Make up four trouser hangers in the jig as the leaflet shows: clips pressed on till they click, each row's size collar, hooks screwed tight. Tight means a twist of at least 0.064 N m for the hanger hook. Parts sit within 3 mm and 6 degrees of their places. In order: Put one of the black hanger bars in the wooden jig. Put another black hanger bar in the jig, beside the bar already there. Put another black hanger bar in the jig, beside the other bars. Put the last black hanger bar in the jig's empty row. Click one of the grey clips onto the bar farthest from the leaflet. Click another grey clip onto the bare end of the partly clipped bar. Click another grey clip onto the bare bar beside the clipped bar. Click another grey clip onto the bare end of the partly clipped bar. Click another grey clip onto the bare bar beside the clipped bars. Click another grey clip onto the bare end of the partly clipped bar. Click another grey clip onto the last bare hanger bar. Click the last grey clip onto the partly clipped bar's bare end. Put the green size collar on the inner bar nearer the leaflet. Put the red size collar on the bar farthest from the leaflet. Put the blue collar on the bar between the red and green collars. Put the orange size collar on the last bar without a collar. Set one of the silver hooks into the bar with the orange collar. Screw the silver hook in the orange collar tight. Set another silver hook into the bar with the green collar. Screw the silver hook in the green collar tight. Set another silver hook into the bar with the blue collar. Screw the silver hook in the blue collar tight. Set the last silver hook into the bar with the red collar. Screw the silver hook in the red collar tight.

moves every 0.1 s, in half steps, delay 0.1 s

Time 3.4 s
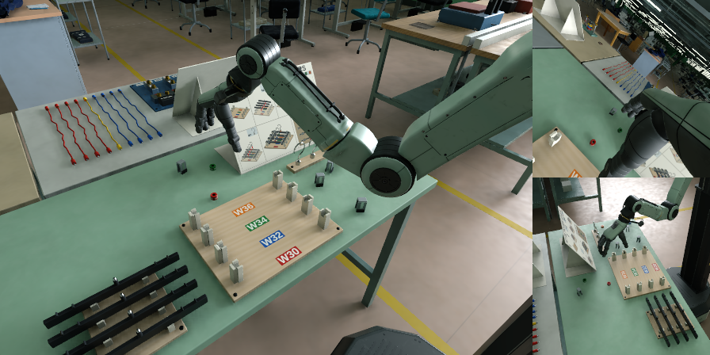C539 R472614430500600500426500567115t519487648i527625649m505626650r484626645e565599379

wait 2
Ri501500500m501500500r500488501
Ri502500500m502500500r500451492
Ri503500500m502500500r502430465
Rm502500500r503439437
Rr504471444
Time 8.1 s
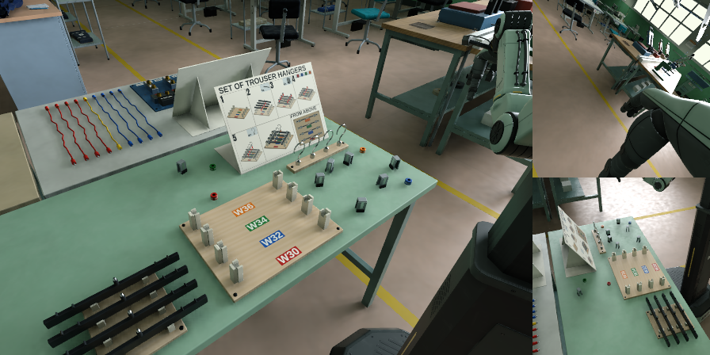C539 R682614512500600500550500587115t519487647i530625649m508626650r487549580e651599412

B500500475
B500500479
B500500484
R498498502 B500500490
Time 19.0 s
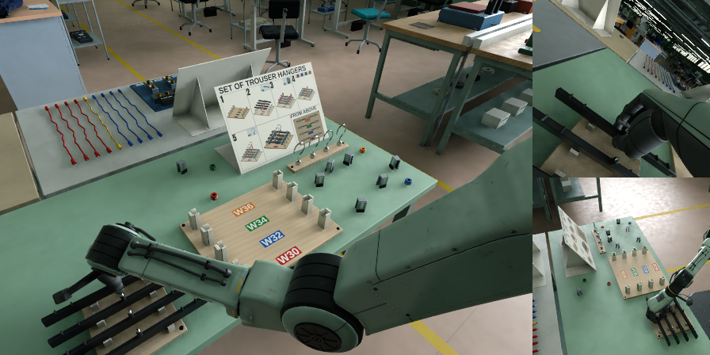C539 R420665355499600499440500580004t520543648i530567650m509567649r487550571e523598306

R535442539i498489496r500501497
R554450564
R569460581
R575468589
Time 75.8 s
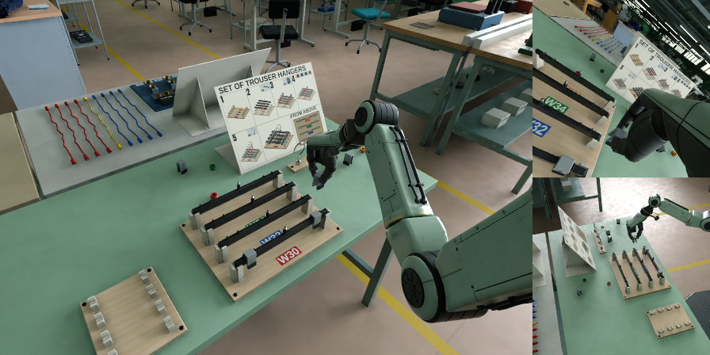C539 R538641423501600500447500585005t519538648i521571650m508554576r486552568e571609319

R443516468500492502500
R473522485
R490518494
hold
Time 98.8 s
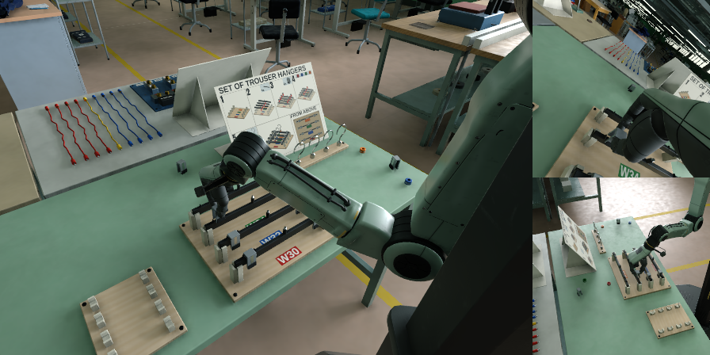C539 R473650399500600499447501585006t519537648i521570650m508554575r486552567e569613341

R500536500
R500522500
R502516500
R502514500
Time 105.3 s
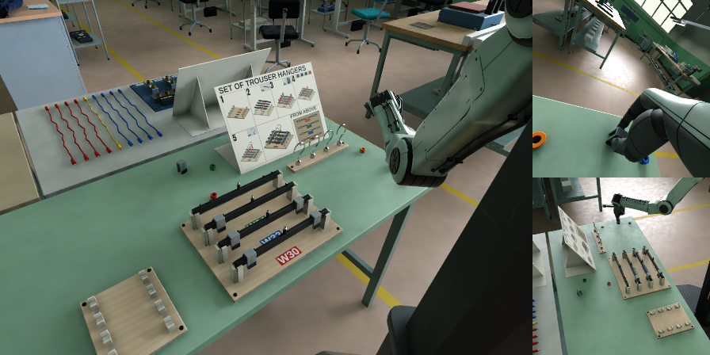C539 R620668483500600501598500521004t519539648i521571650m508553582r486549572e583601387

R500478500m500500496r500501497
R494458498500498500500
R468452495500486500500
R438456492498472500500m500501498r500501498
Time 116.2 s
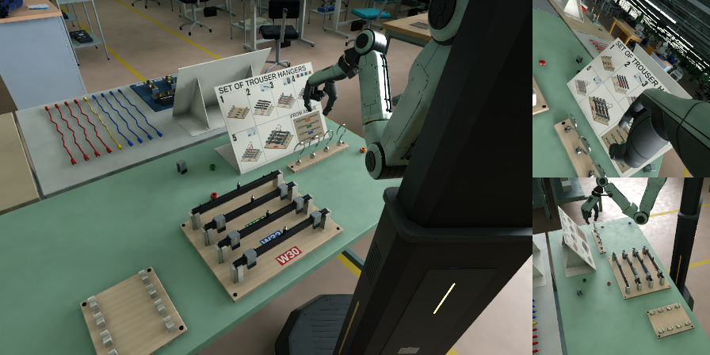C539 R548633501500600500412500548021t519528648i520584650m508553589r486548580e586631426

R500524500e500536510
hold
hold
hold
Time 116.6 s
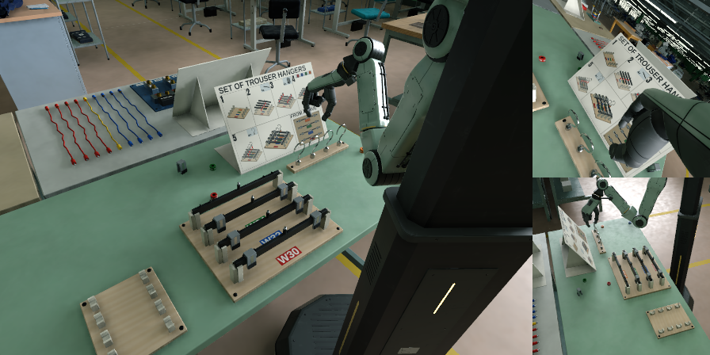C539 R548635501500600500412500548021t519528648i520584650m508553589r486548580e585636428

hold
hold
R517504517500502500500
R533508537500506500500
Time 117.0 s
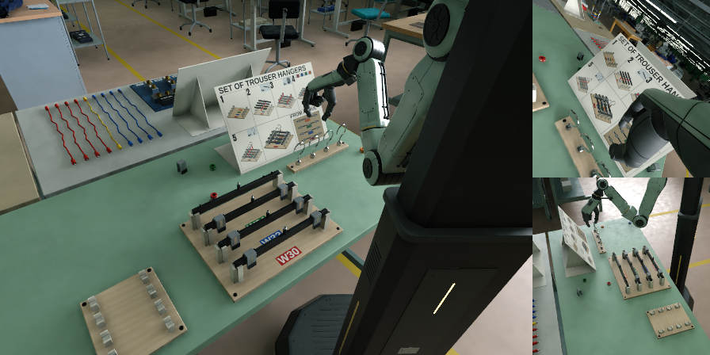C539 R548636502500600500412500548021t519528648i520584650m508553589r486548580e585636428

R534512569500512500500
R531516595500514500500
R547522598500504500500
R569528589502492500500
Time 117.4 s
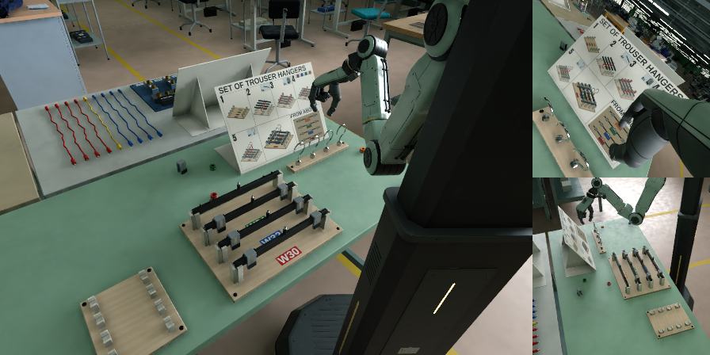C539 R556639518500600499416500555021t519528648i520584650m508553589r486548580e587633435

R585532577502482500500
R594534567502474500500
R590532563502472500500
R580532561502472498500
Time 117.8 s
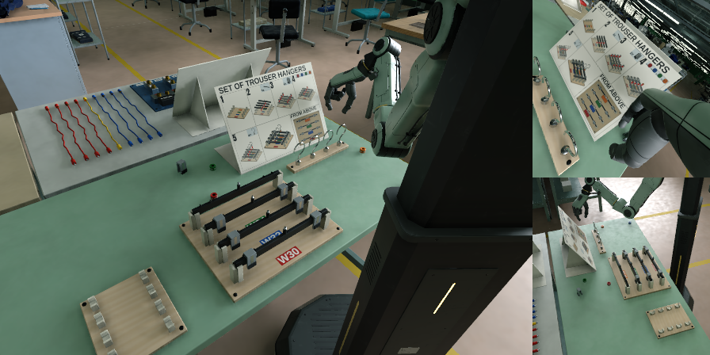C539 R575646535499600499409500541021t519528648i520584650m508553589r486548580e594627449

R566528558502474498500
R554524556502478498500
R544522556502480498500
R532520553502482498500
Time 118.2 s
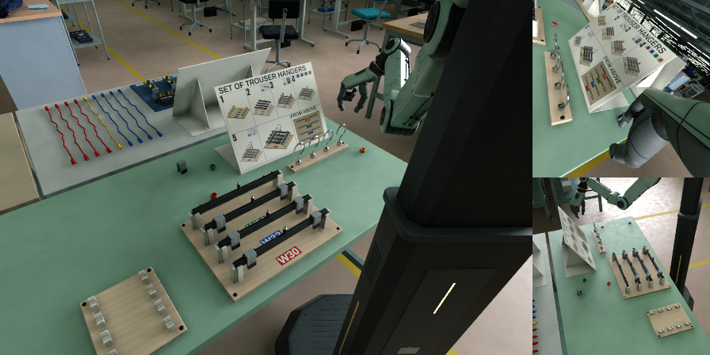C539 R590653549500600499402500520021t519528648i520584650m508553589r486548580e604614466

R514516549502486498500
R495512542502490500500
R461502531500494500500
R427494521500500498500
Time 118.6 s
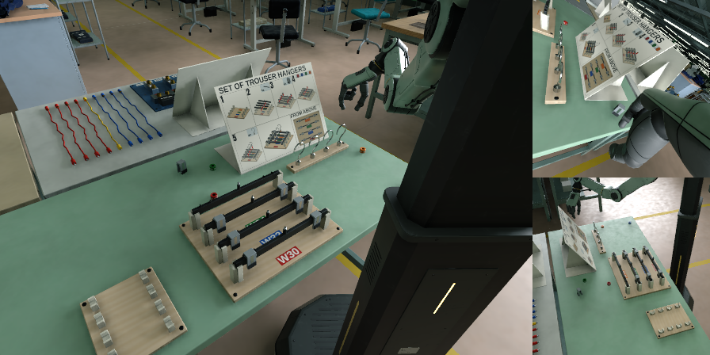C539 R591656558499600499401499512021t519528648i520584650m508553589r486548580e605605475

R405490513502506498500
R402490507502510500500
R424494507502508500500
R456500512
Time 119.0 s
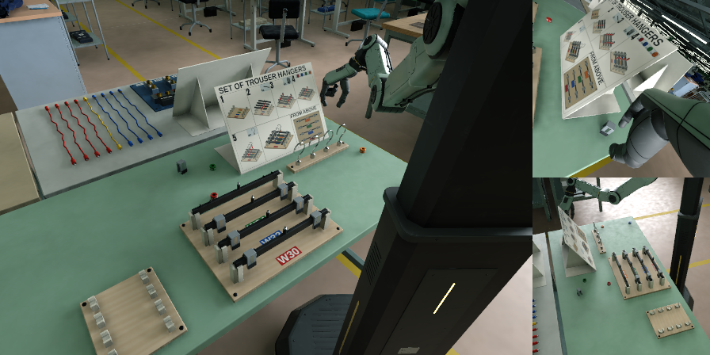C539 R569654561501600500401501517021t519528648i520584650m508553589r486548580e594606476

R482500511500502502500
hold
hold
hold
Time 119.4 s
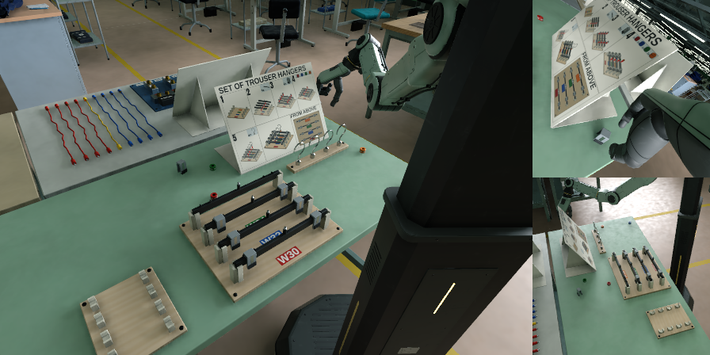C539 R567654562500600499402500518021t519528648i520584650m508553589r486548580e593604477

hold
hold
R488518490502498500500i499499500
R479536479t500503500i500496500
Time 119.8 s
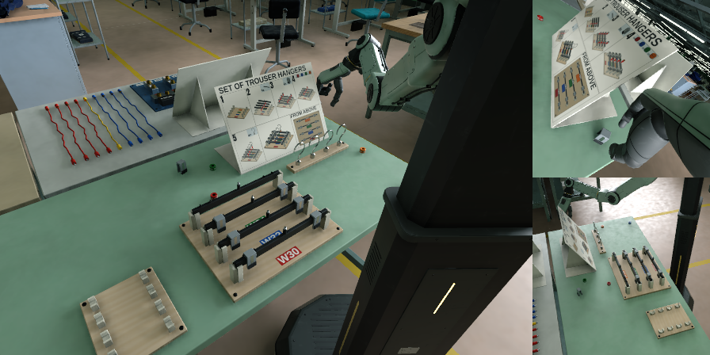C539 R567654562500600500402500518021t519528648i520584650m508553589r486548580e593605477

R483550481500498500500
R490552492500498500500t500503500i500495500
R496544498t500503500i500495500
R500528500
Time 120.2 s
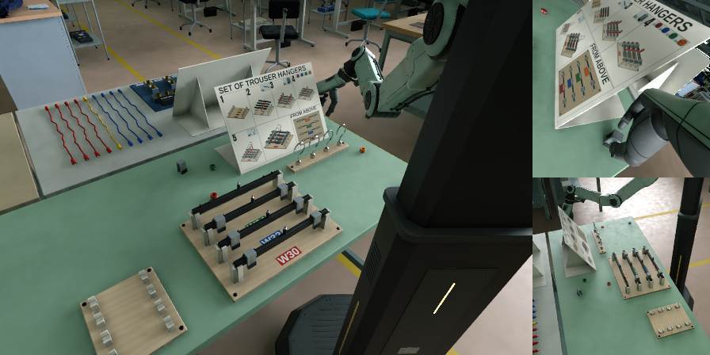C539 R563666559500600500401500516015t519532648i520578650m508553589r486548580e592608473

R502512500t500503501i501495500
Ri501495500
Rt500503500i501495500
Rt500505500i500495500
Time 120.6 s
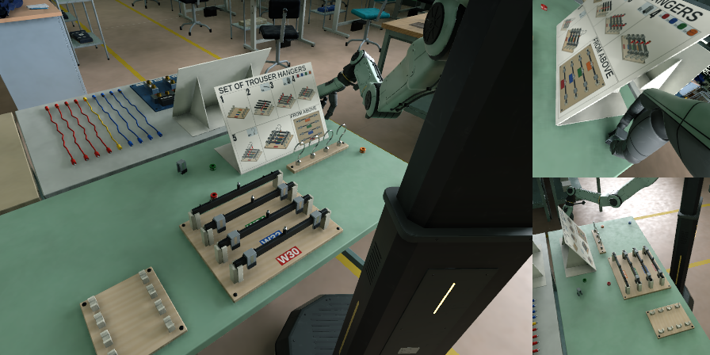C539 R563668559500600500401500516010t520534649i521573650m508553589r486548580e592609473

Rt500506500i500495500
Rt500501500i500499500
Rt500506498i501494498m500500499r500500499
Rt501511496i502488495m500500496r500500496
Rt501515495i502485494
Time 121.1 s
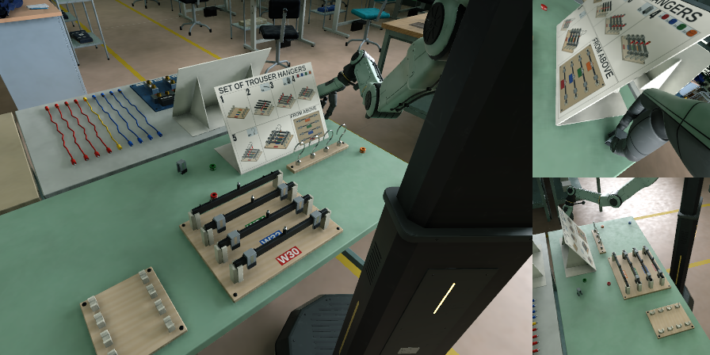C539 R564668559500600500401500516007t519536649i521571651m508553589r486548580e592609473

Rm500500496r500500496
Rt501516496m500500496r500500497
Rt502515496m500500496r500500497
R500496500m500500496r500501497
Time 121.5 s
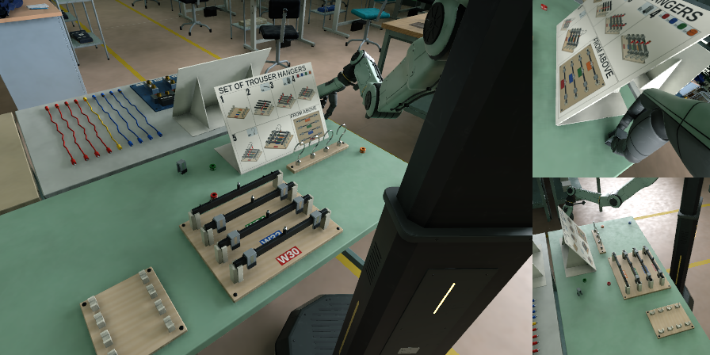C539 R564668559500600500401500516005t519537648i522570650m508553584r486548575e592609473

R500478500i502486495m500500496r500501497
R502464500500502500500
R516472497500512500500m500500497r500501497
R536488489500524500500m500500497r500501497
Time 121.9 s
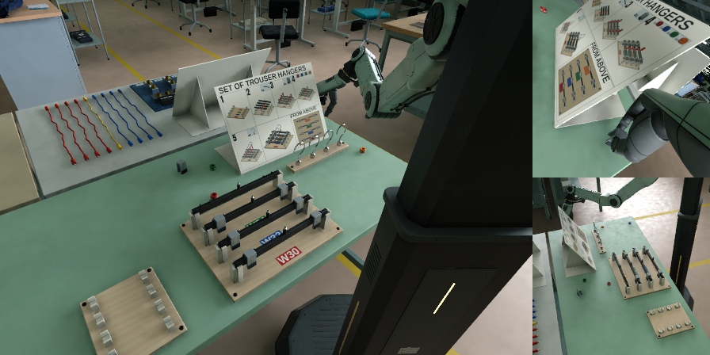C539 R564663559500600500401500517005t519537648i521570650m508553579r486549571e592609473

R559494480500538500500
R577490471500546500500m500501498r500501498
R583480461500546500500
R584464455498542500500
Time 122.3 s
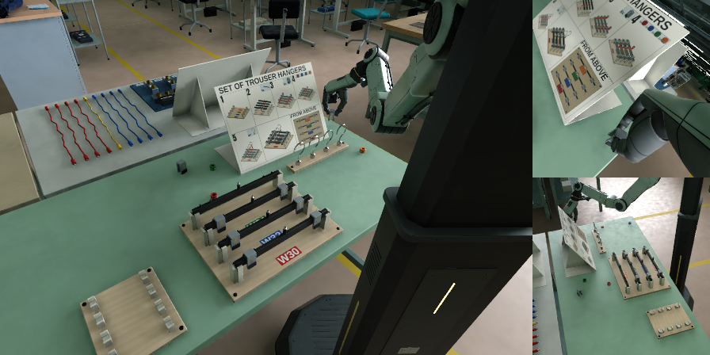C539 R576661555500600501409500542005t519537648i521570650m508553576r486551568e596618462

R572450449498538500500
R558442444498534498500
R530440441498530498500
R500442438498528500500
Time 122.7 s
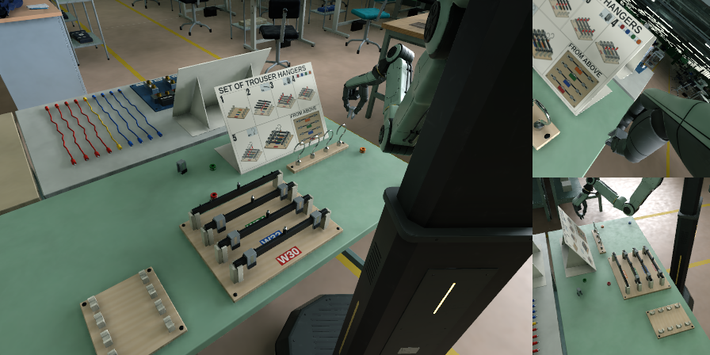C539 R592650544500600501426499567006t519537648i521570650m508554576r486551567e600626449

R462456435498520500500
R430472433498510500500
R410486433498500500500
R402496432498492500500
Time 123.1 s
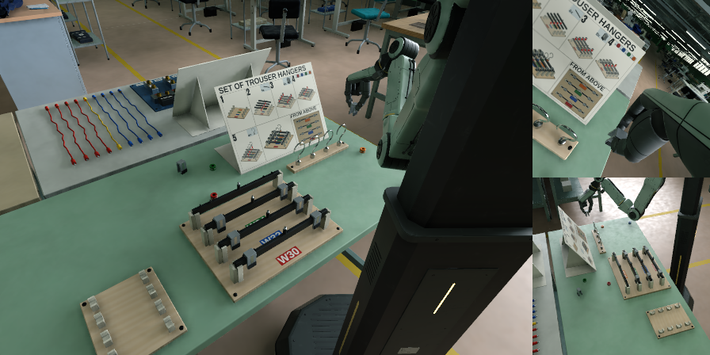C539 R585640530500600501438499578006t519537648i521570650m508554576r486551567e596632439

R400502434498484500500
R400504432498478500500
R400504432498474500500
R398504436498472502500
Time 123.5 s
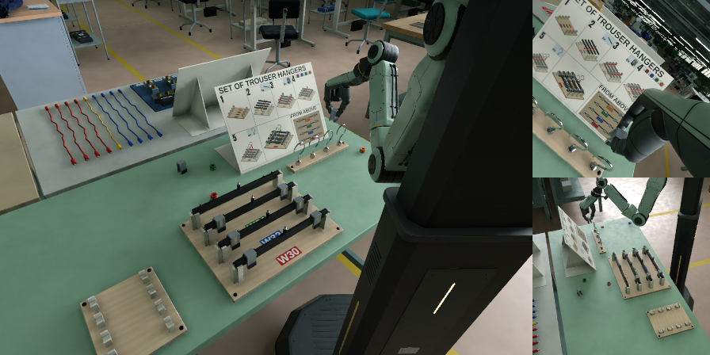C539 R561640513501600501428500570006t519537648i522570650m508554576r486551567e587636426

R398500444498472502500
R403498457498476502500
R423496475498484502500
R446496492
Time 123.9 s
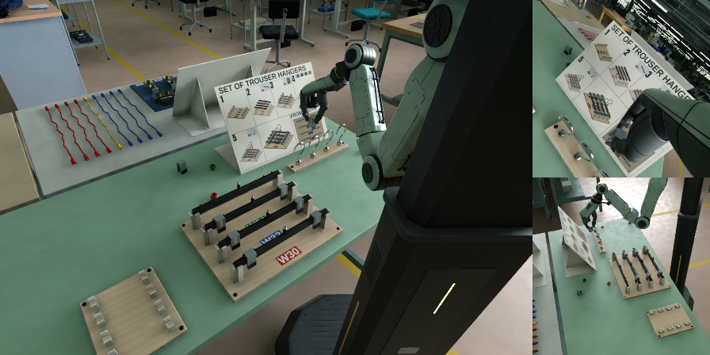C539 R542640502501600501418500557006t519537648i522570650m508554576r486551567e584636424

R472498499
R492500500500498502500
hold
hold
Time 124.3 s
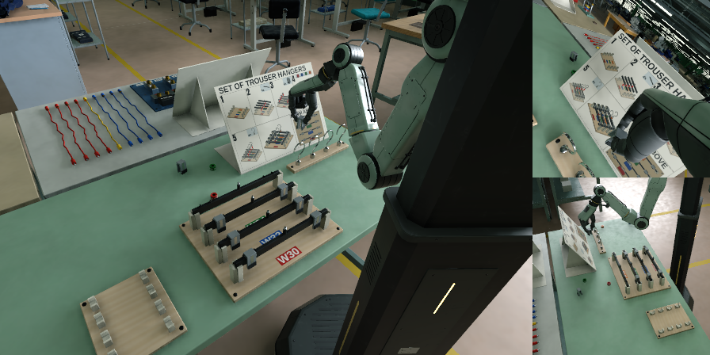C539 R534639501501600500416500554006t519537648i522570650m508554576r486551567e582636425

R500498500
R500490500e500492500
R500476500e500476500
R500460500e500462502
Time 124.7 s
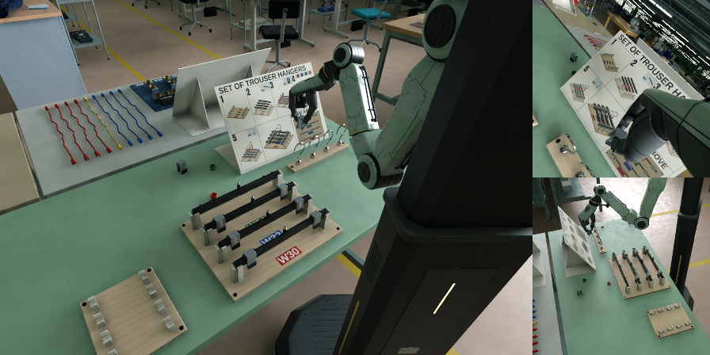C539 R534639501500600500416500554006t519537648i522570650m508554576r486551567e582635425

R500450500e498456506
R500450500e498456506
R500456500e500458504
R500462500e500460500
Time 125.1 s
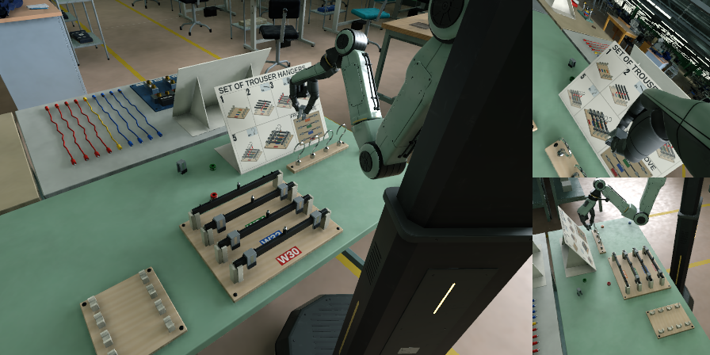C539 R534628501500600500416500554006t519537648i522570650m508554576r486551567e581626426

R500462500e500460498
R500468500e502460494
R500482500e502472492
hold
